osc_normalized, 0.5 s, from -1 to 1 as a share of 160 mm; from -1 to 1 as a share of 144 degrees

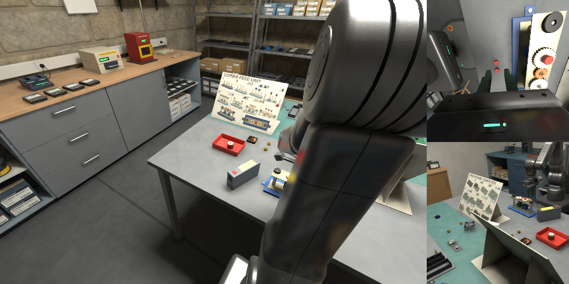R 375 16 96, 0 0 -100, 100 0 0, 28. Base. Camera -97 46 624, 67 42 -60, 53 -85 0

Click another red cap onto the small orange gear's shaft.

[-0.026, -0.009, -0.277, 0.000, 0.000, 0.000, 0.49, 0.000, 0.000, 0.000]
